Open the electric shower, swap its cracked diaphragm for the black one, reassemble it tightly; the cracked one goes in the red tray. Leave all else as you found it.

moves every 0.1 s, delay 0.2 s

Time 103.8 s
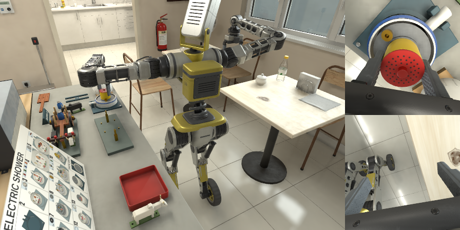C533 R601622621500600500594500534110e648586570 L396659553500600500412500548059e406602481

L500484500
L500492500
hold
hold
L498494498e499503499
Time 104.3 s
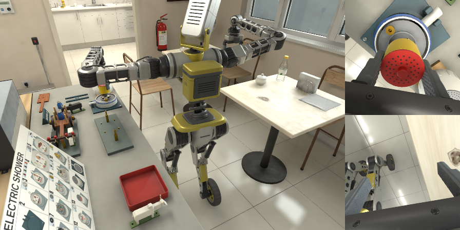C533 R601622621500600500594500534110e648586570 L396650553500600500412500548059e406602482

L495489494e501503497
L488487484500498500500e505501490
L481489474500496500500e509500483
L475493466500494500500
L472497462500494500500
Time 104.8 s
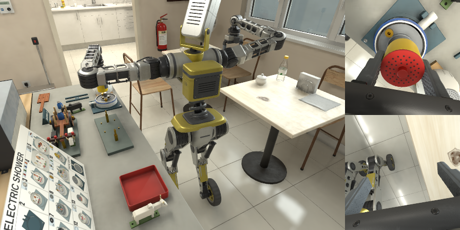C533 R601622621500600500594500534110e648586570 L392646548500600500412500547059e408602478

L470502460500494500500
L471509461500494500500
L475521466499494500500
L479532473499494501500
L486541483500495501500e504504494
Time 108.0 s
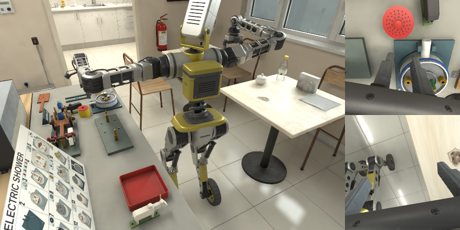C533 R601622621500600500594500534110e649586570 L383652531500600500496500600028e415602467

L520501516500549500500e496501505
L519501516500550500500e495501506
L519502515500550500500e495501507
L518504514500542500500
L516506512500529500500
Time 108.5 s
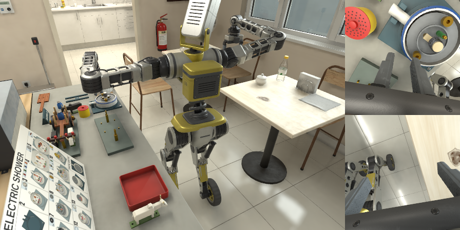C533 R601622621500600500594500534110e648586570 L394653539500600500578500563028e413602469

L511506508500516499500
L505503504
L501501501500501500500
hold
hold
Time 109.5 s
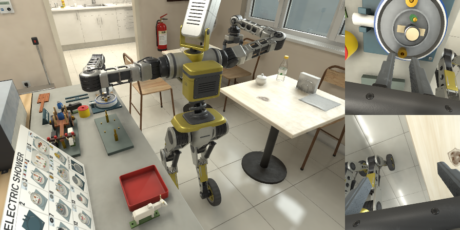C533 R601622621500600500594500534110e648586570 L399660542500600500592500538025e412602471

L500512501
L500506500
hold
hold
hold
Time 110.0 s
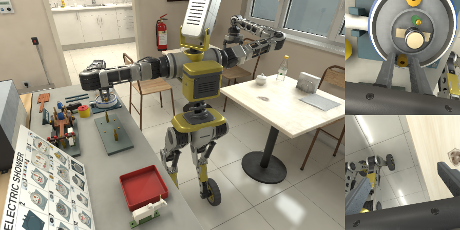C533 R601622621500600500594500534110e648586570 L399666542500600500592500538025e412602472

L500500500500500500475
hold
hold
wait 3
L500500500500476500500
L500500500500452500500e499502501
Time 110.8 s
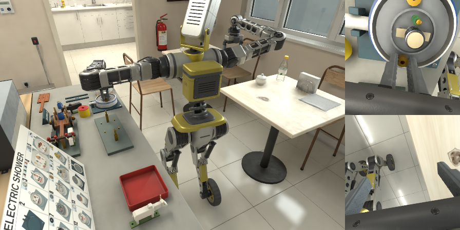C533 R601622621500600500594500534110e648586570 L399666542500600500592500538017e412602472

L499499500500442500500
L499499500500441500500
L500499500500441500500
L500500501500441500500e499504499
L500500500500441500500
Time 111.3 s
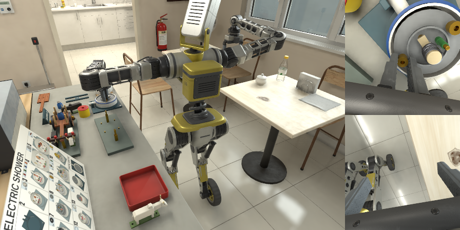C533 R601622621500600500594500534110e649586570 L399666542500600500517500598017e412601472

L500499500500441500500
L500499500500442500500
L500499500500442500500
L500499500500441500500e500501499
L500499500500445500500
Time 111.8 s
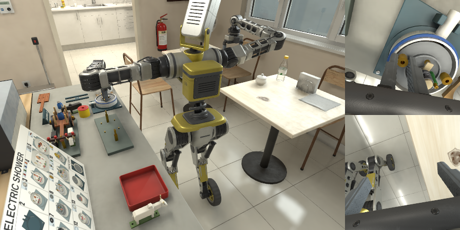C533 R601622621500600500594500534110e649586570 L399666542500600500421500561017e412602472

L500499500500465500500
hold
hold
hold
hold
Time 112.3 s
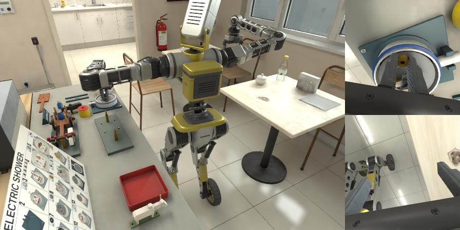C533 R601622621500600500594500534110e649586570 L399665542500600500401500513017e412602472

hold
L501499499
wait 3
L501499500500523500510
L501499500500546500508
L500499500500555500500e499502501
L500500500500555500500
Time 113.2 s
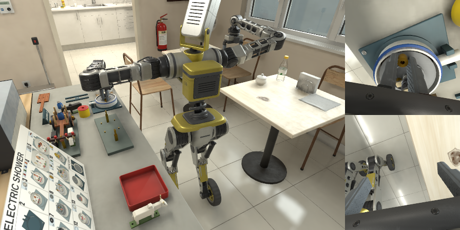C533 R601622621500600500594500534110e649586570 L399665542500600500403500526017e412602472

L500500500500555500500
L500500500500556500500
L500500500500556500500e499502501
L500500500500556500500
L500500500500556500500
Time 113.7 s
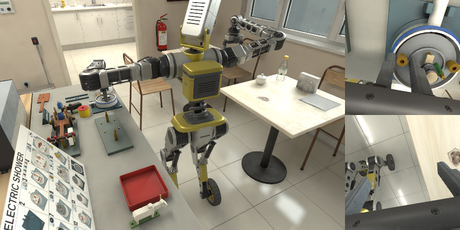C533 R601622621500600500594500534110e649586570 L399665542500600500482500598025e412602472

L500500500500556500500
L500500500500556500500e500501499
L500500500500555500500
L500500500500555500500
L500500500500556500500
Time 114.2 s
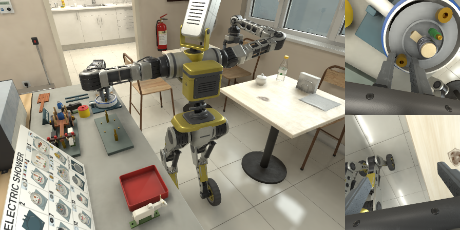C533 R601622621500600500594500534110e649586570 L399665542500600500576500565025e412602472

L500500500500556500500e499502501
L500500500500556500500
L500500500500556500500
L500500500500556500500
L500500500500555500500e500501499
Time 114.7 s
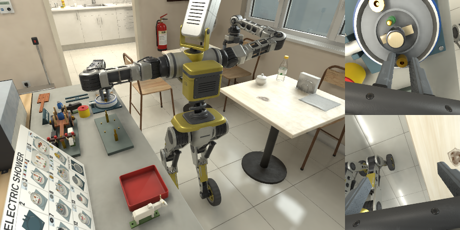C533 R601622621500600500594500534110e649586570 L399665542500600500595500468025e412602472

L500500500500552500500
L500500500500533500500
L500500500500508500475
L500500500500479500500
L500500500500456500500
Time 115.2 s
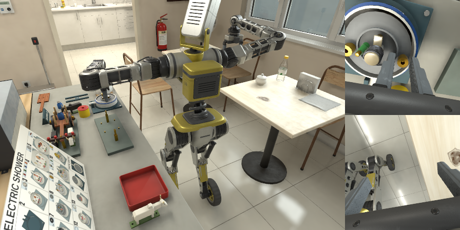C533 R601622621500600500594500534110e649586570 L399665542500600500542500409025e412602472

L500500500500446500500e500502499
L500500500500444500500
L500500500500444500500
L500500499500444500500
L500500499500444500500e500502499
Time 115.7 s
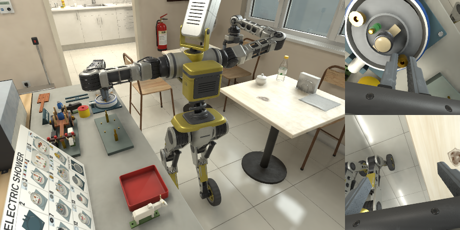C533 R601622621500600500594500534110e649586570 L399665542500600500596500471017e412602472

L500500500500444500500
L501500500500444500500
L501500500500444500500
L501500500499445500500e499502500
L501500500499445500500
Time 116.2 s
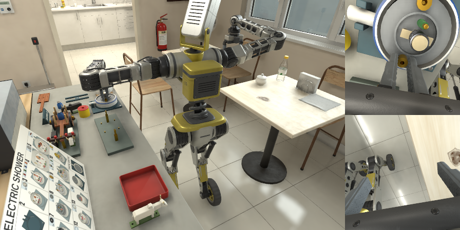C533 R601622621500600500594500534110e649586570 L399665542500600500573500568017e412601471

L501500500500444500500
L501500500500444500500
L501500500500444500500e500501499
L501500501500444500500
L501500501500445500500
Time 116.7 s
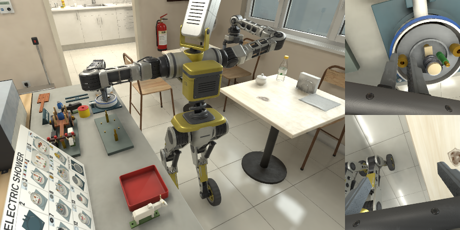C533 R601622621500600500594500534110e649586570 L399665542500600500478500598017e412602471

L501500501500445500500e499502500
L500500501500444500500
L500500501500448500500
L500500500500467500500
hold
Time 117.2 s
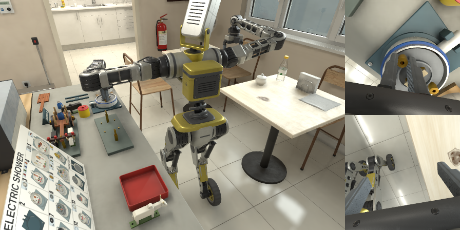C533 R601622621500600500594500534110e649586570 L399665542500600500405500532017e412602472

hold
hold
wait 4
L499501500500523500510
L499501500500546500508e500501499
L500501500500555500500
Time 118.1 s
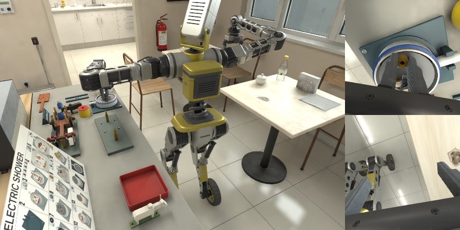C533 R601622621500600500594500534110e649586570 L399665542500600500401500517017e412602472

L500501500500555500500
L500500500500555500500e500501499
L500500500500556500500
L500500500500556500500
L500500500500556500500
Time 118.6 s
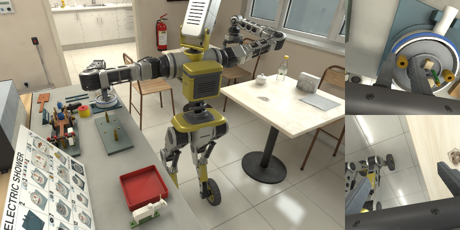C533 R601622621500600500594500534110e649586570 L399665542500600500462500593025e412602472

L500500500500556499500e499502501
L500500500500556500500
L500500500500555500500
L500500500500555500500
L500500500500556500500
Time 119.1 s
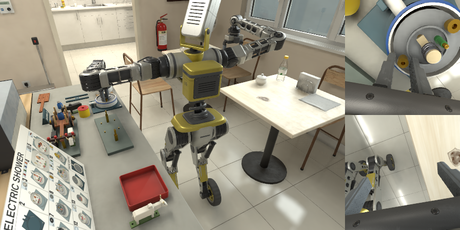C533 R601622621500600500594500534110e649586570 L399665542500600500561500579025e412602471

L500500500500556500500e500501499
L500500500500556500500
L500500500500556500500
L500500500500556500500e499502501
L500500501500556500500
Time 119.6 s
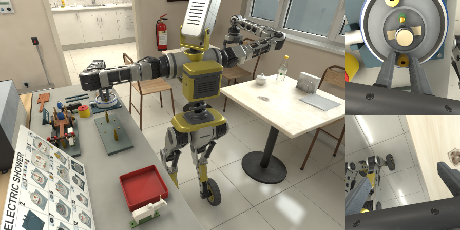C533 R601622621500600500594500534110e649586570 L399665542500600500599500488025e412601472

L500500500500555501500
L500500500500552501500
L500500500500533500500
L500500500500508500476
L500500500500479500500
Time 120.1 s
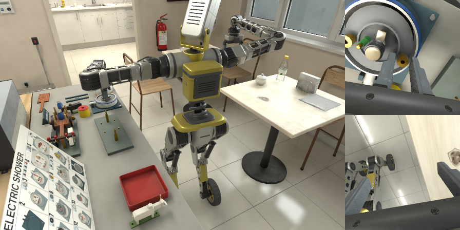C533 R601622621500600500594500534110e649586570 L399665542500600500545500411025e412601472

L500500500500456500500e500502499
L500500500500446500500
L500500500500444500500
L500500500500444500500e499502501
L500500500500444500500
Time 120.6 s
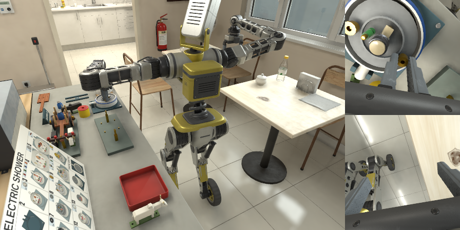C533 R601622621500600500594500534110e649586570 L399665542500600500588500452016e412601472

L499500500500444500500
L499500500500444500500
L500500500500444500500e500502499
L500500500500444500500
L500500500500444500500
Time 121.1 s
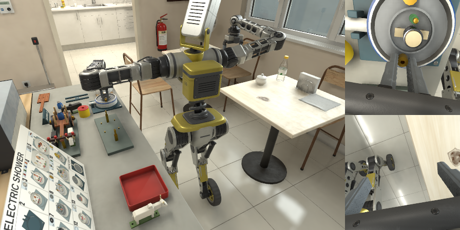C533 R601622621500600500594500534110e649586570 L399665542500600500586500552016e412602472

L500500500500445500500
L500500500500445500500e500501499
L499500500500444500500
L499500500500444500500
L500500500500444500500
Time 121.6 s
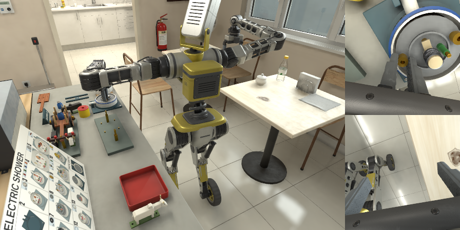C533 R601622621500600500594500534110e649586570 L399665542500600500500500600016e412602472

L500500500500444500500e500503498
L500500499500444500500
L500500499500444500500
L500500499499448500500
L500500500499467500500
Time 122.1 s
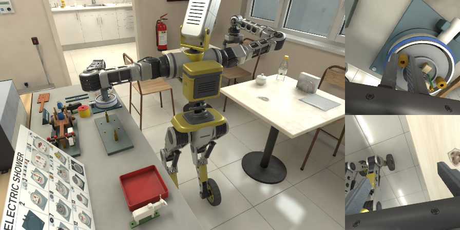C533 R601622621500600500594500534110e649586570 L399665542500600500413500550016e412602471

L501500500500488500500
hold
hold
L500500500500523500510
L500500500500546500509e499504500
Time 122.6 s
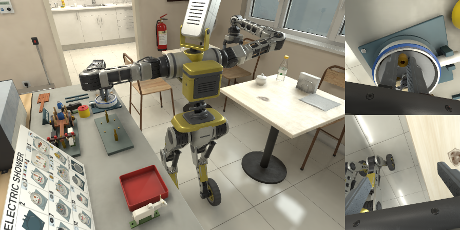C533 R601622621500600500594500534110e649586570 L399665542500600500401500512016e412602472

L500500500500555500500
L500500500500556500500
L500500500500556500500
L500499500500556500500
L500500500500556500500
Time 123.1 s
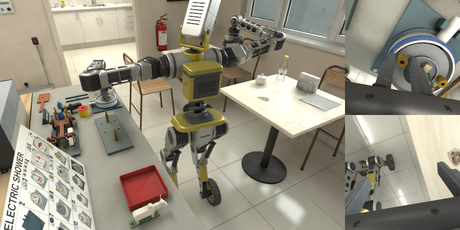C533 R601622621500600500594500534110e649586570 L399665542500600500444500583025e412602472

L500500500500556500500e500501499
L500500500500556500500
L500500500500555500500
L500500500500555500500e499502501
L500500500500556500500
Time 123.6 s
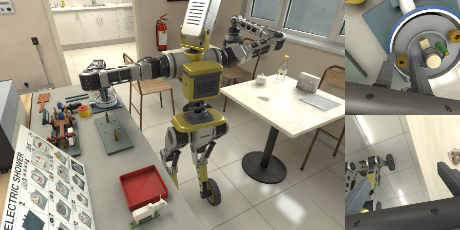C533 R601622621500600500594500534110e649586570 L399665542500600500543500590025e412601472

L500500500500556500500
L500500500500556500500
L500500500500556500500e500501499
L500500500500556500500
L500500500500556500500
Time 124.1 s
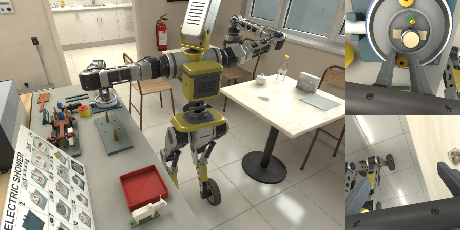C533 R601622621500600500594500534110e649586570 L399665542500600500600500509025e412602472

L500500500500555500500
L500500500500555500500e499502501
L500500500500552500500
L500500500500533500500
L500500500500508500475
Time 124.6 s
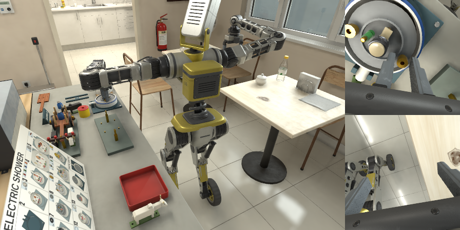C533 R601622621500600500594500534110e649586570 L399665542500600500566500425025e412602472

L500500500500479500500
L500500500500456500500
L500500500500446501500e500502499
L500500500500444501500
L500500500500444500500
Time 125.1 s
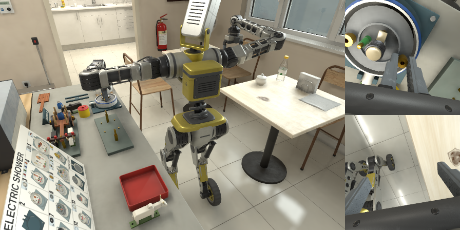C533 R601622621500600500594500534110e649586570 L399665542500600500569500428016e412601472

L500500500500444500500
L500500500500445500500
L500500500500445500500e500503498
L500500500500444500500
L501500500500444500500
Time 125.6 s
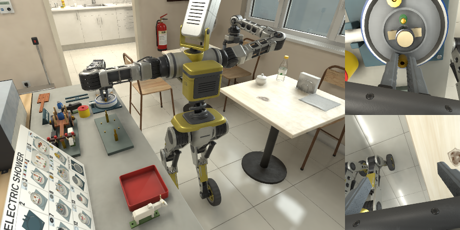C533 R601622621500600500594500534110e649586570 L399665542500600500595500532016e412602472

L501500500500444500500
L501500500500444500500
L500500500500444500500e500502498
L500500500500444500500
L500500500500444500500
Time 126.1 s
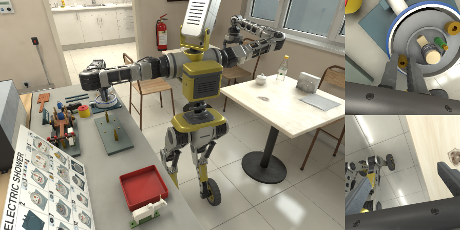C533 R601622621500600500594500534110e649586570 L399665542500600500520500598016e412602472

L500500500500444500500
L500500500500445500500e500502499
L500500500500445500500
L500500501500444500500
L500500501500447500500
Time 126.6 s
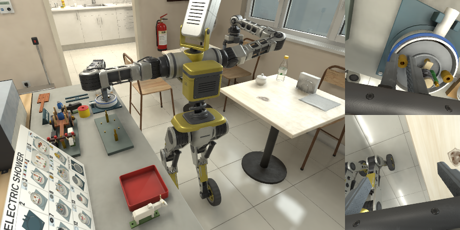C533 R601622621500600500594500534110e649586570 L399665542500600500426500567016e412602471

L500500500500467500500
L500500500500488500500
hold
hold
L500500500500523500510e499505500
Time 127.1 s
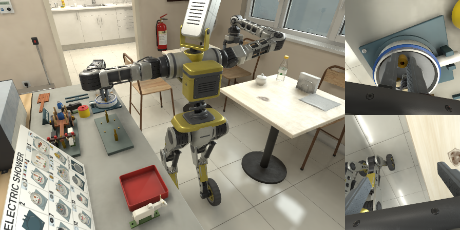C533 R601622621500600500594500534110e649586570 L399665542500600500401500512016e412602472

L500500500500546500509
L500500500500556500500
L500500500500556500500
L500500500500556500500
L500500500500556500500
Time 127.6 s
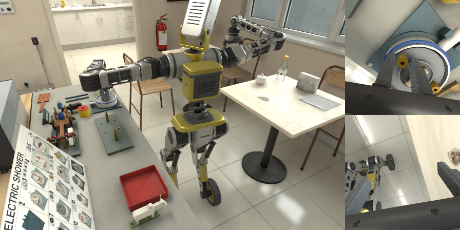C533 R601622621500600500594500534110e649586570 L399665542500600500428500570026e412602472

L500500500500556500500e500501499
Re500496498 L500500500500555500500
L500500500500555500500
L500500500500556500500e500501499
L500500500500556500500
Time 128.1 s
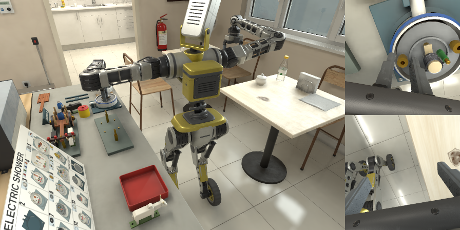C533 R601622621500600500594500534110e649585569 L399665542500600500523500597025e412601472

L500500500500556500500
L500500500500556500500
L500500500500556500500e500501499
L500500500500555500500
L499500500500555500500
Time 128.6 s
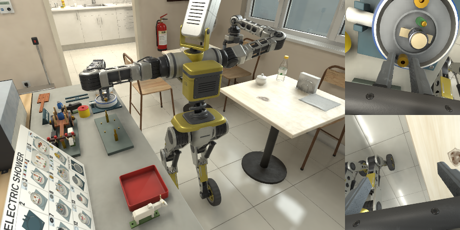C533 R601622621500600500594500534110e648586569 L399665542500600500596500529025e412602471

L500500500500556500500
L500500500500556501500e500502499
L500500500500556501500
L500500500500552500500
L500500500500533500500
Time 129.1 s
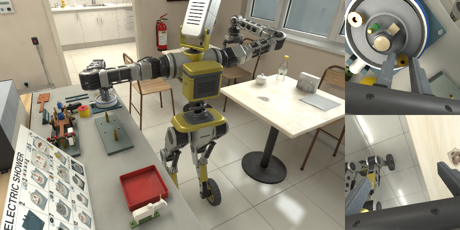C533 R601622621500600500594500534110e648586569 L399665542500600500580500440025e412602472

L500500500500508500475
L500500500500479500500
L500500500500456500500e499503501
L500500500500446500500
L500500500500444500500
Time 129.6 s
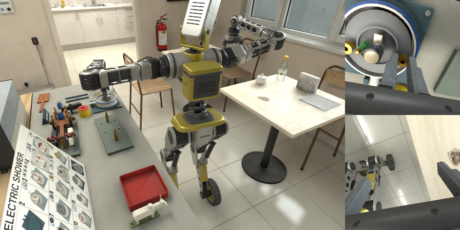C533 R601622621500600500594500534110e648586569 L399665542500600500561500421016e412602472

L500500500500444500500
L500500500500444500500
L500500500500444500500e499503501
L499500500500444500500
L499500500500444500500
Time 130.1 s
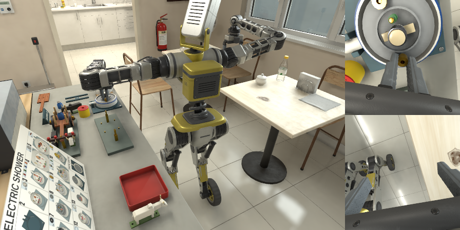C533 R601622621500600500594500534110e649586570 L399665542500600500599500513016e412602472

L500500500500444500500
L500500500500444500500e500501499
L500500500500445500500
L500500500500445500500
L500500500500444500500
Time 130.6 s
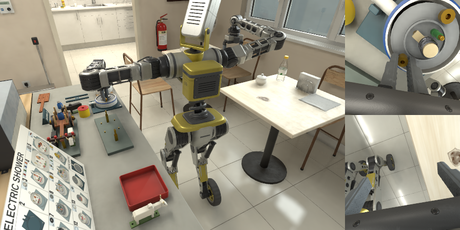C533 R601622621500600500594500534110e649586570 L399665542500600500539500592016e412602472

L500500500500444500500e499503501
L500500500500444500500
L500500500500444500500
L500500499500444500500
L500500499500444500500e500502499
